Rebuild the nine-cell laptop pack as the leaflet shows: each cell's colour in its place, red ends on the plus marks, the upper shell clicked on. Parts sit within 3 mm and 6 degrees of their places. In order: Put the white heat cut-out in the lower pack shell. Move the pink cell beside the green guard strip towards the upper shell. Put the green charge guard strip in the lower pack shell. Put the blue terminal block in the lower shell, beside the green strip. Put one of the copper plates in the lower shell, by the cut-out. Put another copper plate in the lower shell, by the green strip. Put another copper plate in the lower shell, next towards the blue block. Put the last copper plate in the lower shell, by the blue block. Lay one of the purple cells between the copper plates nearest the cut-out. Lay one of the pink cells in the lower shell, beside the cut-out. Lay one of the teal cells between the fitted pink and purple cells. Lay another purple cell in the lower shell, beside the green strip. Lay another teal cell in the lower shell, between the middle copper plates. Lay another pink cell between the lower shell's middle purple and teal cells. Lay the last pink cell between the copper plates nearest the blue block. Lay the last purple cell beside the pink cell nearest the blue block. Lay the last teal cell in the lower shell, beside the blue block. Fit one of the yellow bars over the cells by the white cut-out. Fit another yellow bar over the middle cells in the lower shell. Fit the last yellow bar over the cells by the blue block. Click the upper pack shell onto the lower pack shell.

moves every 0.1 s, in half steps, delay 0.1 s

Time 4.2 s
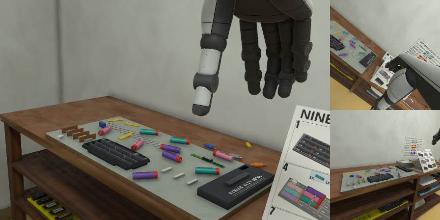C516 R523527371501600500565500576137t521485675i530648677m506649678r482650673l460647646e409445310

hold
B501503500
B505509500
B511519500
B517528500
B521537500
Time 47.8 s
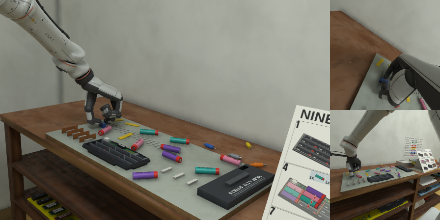C516 R448603553500600501580499560000t525550655i526581657m509561605r486557594l470555585e401492439

Rt500501498i500498498l500500499
Rt500503498i500496497m500500496r500501496l500501497
Rt501506497i501495497r500500496l501500496
R501492497t500503499i500497499m500500495r500500496l501501496
R501486497t500504499m500500495r500500496l501501496
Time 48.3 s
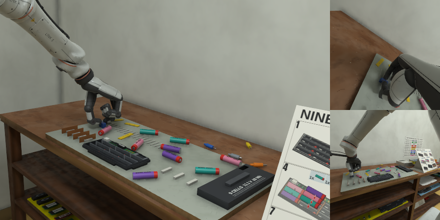C516 R448602553500600501580499560000t524550654i526579656m509562602r486557591l470556582e401492439

R501478497i500496499r500500496
R501472497t501505498i501495498m500500496r500501496l500501497
R499462498t501506498i501494497m500500496r500501496l500501497
R502458495
R513466476i501494497m500500496r499501496l500501497
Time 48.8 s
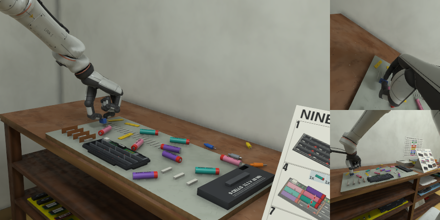C516 R448597553500600501580499560000t524551654i526579657m509562595r486558585l470558577e401491437

R527478451501498502500
R544486421t501507497m500501497r499501497l500501497
R557490399504496503500
R563494387m500502498r500502499
R563498387502496504500
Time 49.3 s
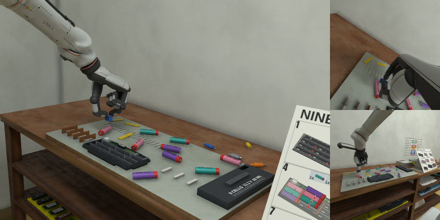C516 R457591537499600502579499562000t524551655i526579657m509563590r486559580l469559573e401486423

R564498389
R564498389501496502500r499502499
R563498387501496502500
R560498391501496502500
R560504395
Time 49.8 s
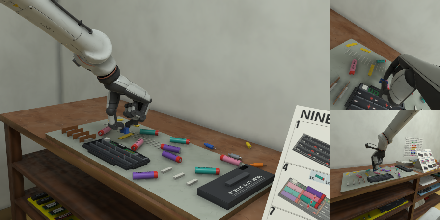C516 R474591508497600505576500565000t524551655i526579657m509564589r485561579l469559572e397482406

R557510401501498502500
R542516426
R527518451498498501500
R513512476497498499500
R503504492
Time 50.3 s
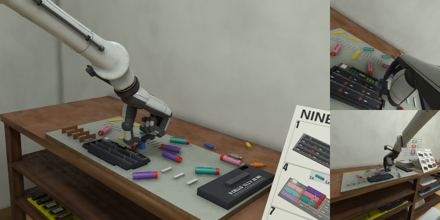C516 R486594486495600506575500566000t524551655i526579657m509564589r485561579l469559572e396482402

hold
hold
R502510504497500512500
R504518505496500524500
R504520505496500524500
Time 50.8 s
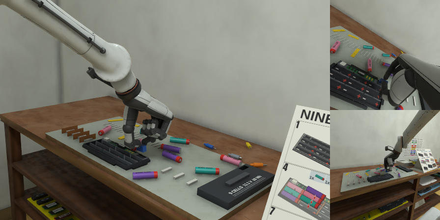C516 R487595485492600505575503566000t524551655i526579657m509564589r485561579l469559572e397482403

R501514502496500515500
R500510500497500508500
R502506499497500504500
R506502499
R506500499501500497500
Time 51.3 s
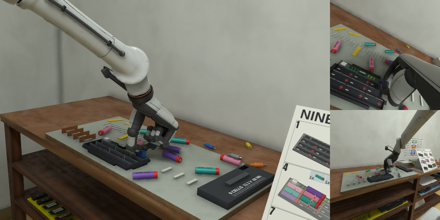C516 R487600485479598501573515566000t524551655i526579657m509564589r485561579l469559572e405483408

R501500497505500491500
R496500495509500482500
R494500496508500480500
R494500496506502486500
R495502498505500491500
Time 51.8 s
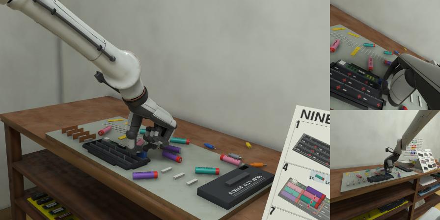C516 R487600485489599505574505567000t524551655i526579657m509564589r485561579l469559572e401483405

hold
R499500498500500500500
hold
hold
Rt501505498i501495498
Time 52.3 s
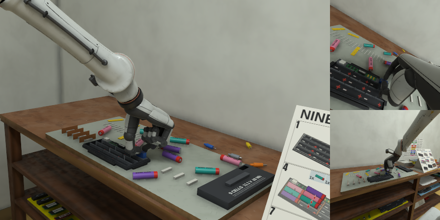C516 R487600485492599507575501566000t524551655i526579657m509564589r485561579l469559572e399482404

Rt500502499i500498499
Rt500499500i500501500l500500501
Rt500498500i500502500l500500501
Rt500497500i500503500l501500500
Rt500497500i500503500l501500500
Rt500495500i499507500m500498507r500500504l500499502
Rt500497500m500497510r501497508l501497508
Rt500499500i499504500m500498511r500498505l501498505
